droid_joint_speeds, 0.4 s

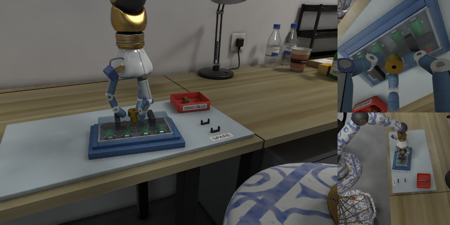R joints 1 37 5 97 -5 46 4, 550 19 90, 1 0 -100, 100 4 0, 37, tips 0 -26 147, 23 13 146, -23 13 147. Torso joints 521. Base. Camera 92 300 326, 69 -59 -41, -64 -76 1

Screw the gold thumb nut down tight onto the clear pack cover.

[-0.06, 0.00, -0.08, 0.00, 0.07, 0.00, 0.26, 0.93, 0.000, 0.032, 0.000, -0.026, -0.015, 0.000, 0.028, -0.015, 0.000, 0.000, 0.000, 0.000, 0.000]
